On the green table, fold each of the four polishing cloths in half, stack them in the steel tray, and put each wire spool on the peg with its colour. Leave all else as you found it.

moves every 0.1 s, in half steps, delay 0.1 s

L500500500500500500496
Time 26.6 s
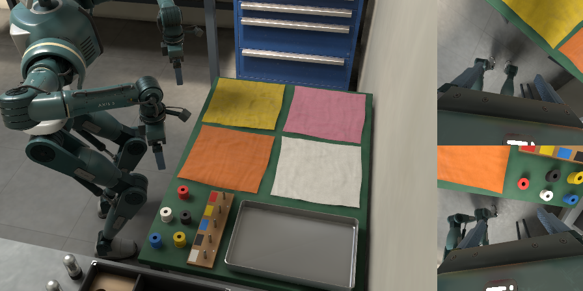C545 R446734480501600500513500401110e374671457 L451741581500600500513500401110e429691652

L504500509500498497500
L512500526502496493495
L520500540504494492500
L523500548503492490494
L525500554503490488500
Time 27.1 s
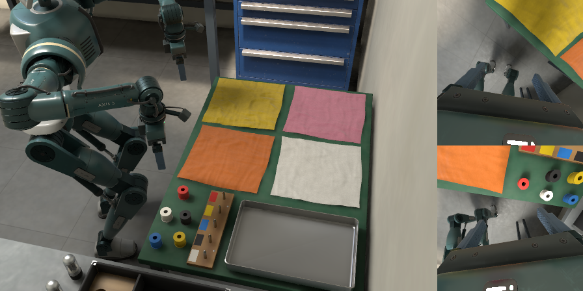C545 R446734480501600500513500401110e374671457 L454741587504600502517501401097e428691656

L528500559505490486492
L531502562505490486500
L532502566505488486493
L534500569506488485500
L535500571505488484493
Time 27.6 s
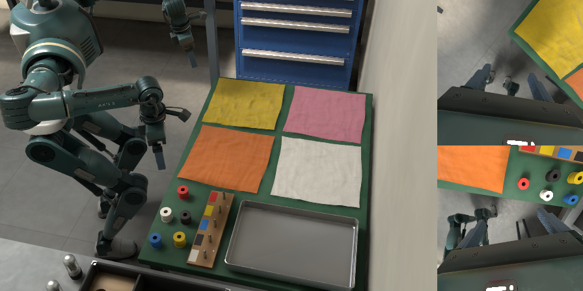C545 R446734480501600500513500401110e374671457 L462741604517598507527502404080e425689669

L534500572505488484500
L534500572505488484492
L535500571505488484500
L534502569506488485494
L532502566506488485500
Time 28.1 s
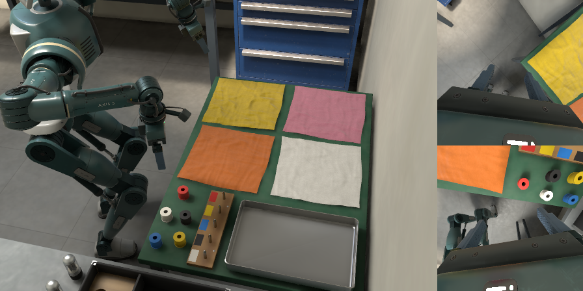C545 R446734480501600500513500401110e374671457 L471741622530595514537502407065e419689681

L530500565506490485495
L528500559505490486500
L528500554503490488496
L523502548504492489500
L518502541504494489500
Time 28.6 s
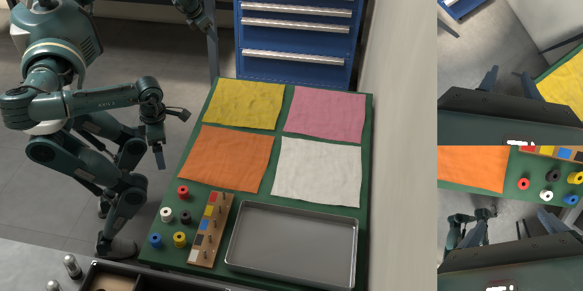C545 R446734480501600500513500401110e374671457 L480742640541589522547500412050e414690689

L513500528502496493500
L507500512
hold
hold
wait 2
R501504502
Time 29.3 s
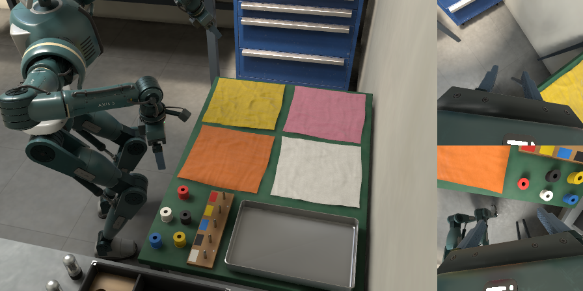C545 R446734480501600500513500401110e374671457 L482742645543587524549500413050e413690691

R501508504503502500500e501514494
R500514510507502500500e501526492
R501520514510504500500e503532490
R504524519510504500500e504540489
R506528525513504500500e509550488
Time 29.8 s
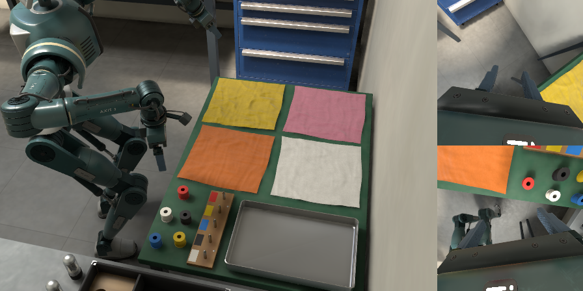C545 R446737482501600505510505401110e375676456 L482742645543587524549500413050e413690691

R507532532516502501500e516556491
R509534543516502501500e520560493
R512536553517502503500e526570495
R515536564517500503500
R518532574518496501500e542576506
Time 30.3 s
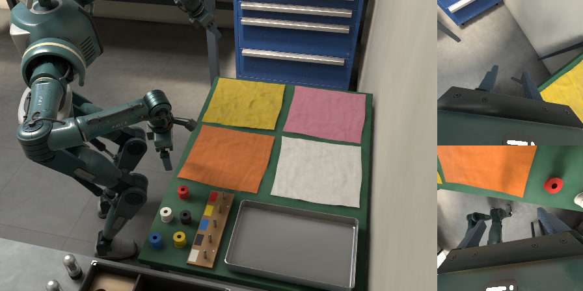C545 R449747493499598520508520402110e379692453 L482742645543587524549500413050e413690691

R520528587518494501500e548574514
R522522601516492501500e557574523
R522516611516490501500e568572534
R521510619514486502500e574562542
R518502626512484499500e579554553
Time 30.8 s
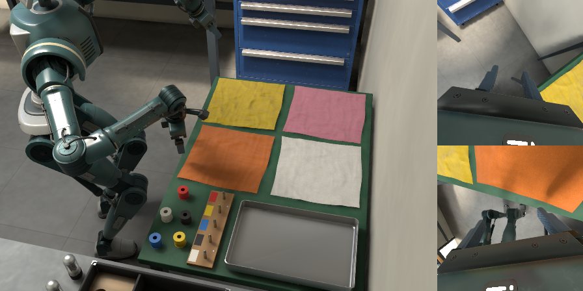C545 R454753517496594534513534407110e394713459 L482742645543587524549500413050e413690691

R515494631509484498500e584544563
R508488636506486498500e585534571
R504484636503486498500e586520579
R497480637500486497500e584508587
R490480634496488495500e578498592
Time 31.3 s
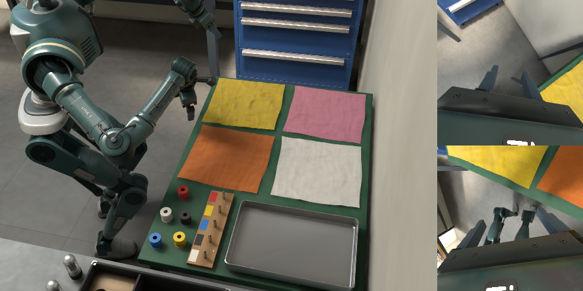C545 R458751557491592539528539413110e417724477 L482742645543587525549500413050e413690691

R484480629492490493500e573488598
R478480621491492492500e564474597
R470480614492492489500e555466594
R467482604489492486500e545462591
R466484592488492484500e537456590
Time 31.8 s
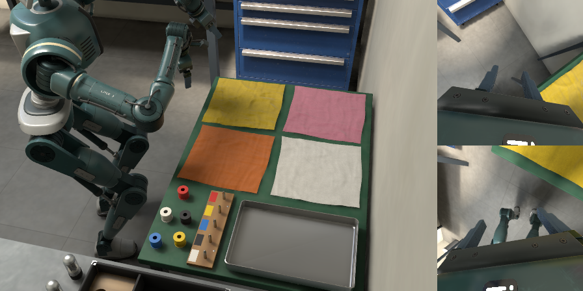C545 R452745591495595530539529413110e437719503 L482742645543587524549500413050e413690691

R465486581488494484500e527456587
R465488571490494483500e518460579
R468492561490496483500e512460573
R471494551490496483500e507458567
R475496543493496483500e503462558
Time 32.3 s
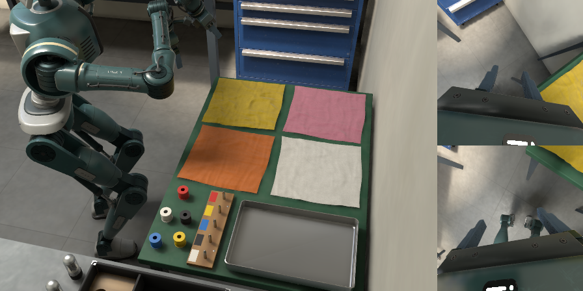C545 R443742611509598518547512412110e444707527 L482742645543587524549500413050e413690691

R479498535494498485500e501470544
R483498527495498486500e498474541
R487498520497498490500e497480530 Le500496500
R491500514498500494500e498486521
R493500508498500497500
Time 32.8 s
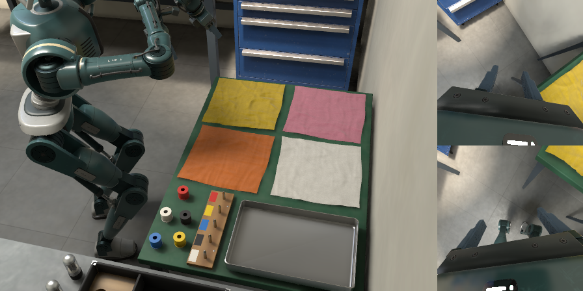C545 R439742619521597514549502413110e444699539 L482742645543587524549500413050e413690691

hold
hold
hold
B501500498
B503498491
L500500500 B507496480
